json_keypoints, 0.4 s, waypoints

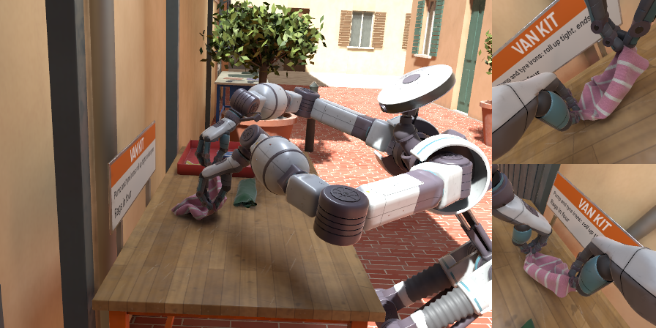R 819 -61 1006, 7 4 -100, 86 50 8, 0, tips 22 52 150, 30 69 153, 6 70 152. L 801 106 923, 7 1 -100, -100 0 -7, 0, tips 22 -50 152, 31 -69 154, 6 -67 154. Base. Camera 708 1617 1459, 0 -97 -26, -100 -1 4
{"right": {"points": [810.3, -66.3, 1125.6, 810.4, -66.3, 1005.2, 827.6, -56.3, 1006.8], "thumb": [22.1, 52.1, 150.3], "index": [29.9, 69.2, 153.4], "middle": [5.7, 69.5, 152.0]}, "left": {"points": [793.0, 105.0, 1043.0, 791.2, 105.7, 922.6, 811.1, 105.7, 924.0], "thumb": [22.4, -50.2, 152.1], "index": [30.5, -69.4, 154.4], "middle": [6.0, -67.2, 153.7]}, "base": [0.0, 0.0, 0.000]}

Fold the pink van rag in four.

{"right": {"points": [806.6, -70.4, 1137.8, 808.5, -68.8, 1017.4, 826.4, -58.9, 1019.6], "thumb": [23.1, 60.3, 147.3], "index": [29.5, 61.0, 150.4], "middle": [5.7, 68.9, 151.7]}, "left": {"points": [791.0, 109.0, 1062.6, 791.2, 110.0, 942.1, 811.1, 110.0, 943.8], "thumb": [23.2, -63.2, 147.6], "index": [29.7, -58.3, 150.3], "middle": [6.6, -63.8, 152.3]}}
